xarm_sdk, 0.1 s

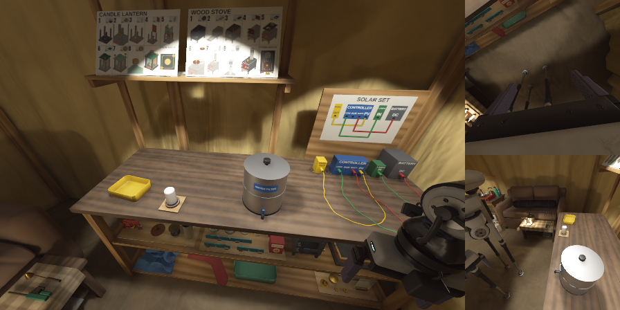R 472 -199 267, 0 0 -100, 0 -100 0, 110. Base. Camera 255 29 649, 80 27 -54, 32 -95 0
arm.set_servo_cartesian([472.0, -198.9, 266.6, -180.0, 0.0, 0.0])
arm.set_gripper_position(850)
base.move(0.0, 0.0, 0.0)

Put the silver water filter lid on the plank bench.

arm.set_servo_cartesian([472.0, -198.9, 283.6, -180.0, 0.0, 0.0])
